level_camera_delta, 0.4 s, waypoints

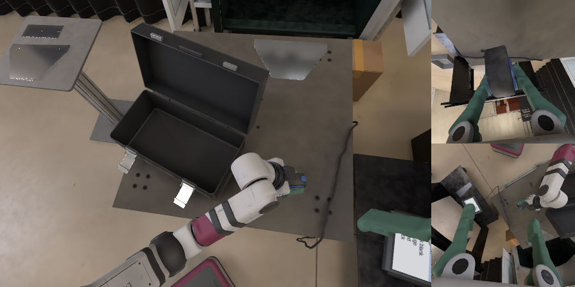R 187 297 -28, 0 100 0, -58 0 82, 100. L 161 654 143, 62 78 6, -11 0 99, 31. Camera 799, -8 93 37, 100 9 0

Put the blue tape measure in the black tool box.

R499500500500500500500 L380454571501507499489
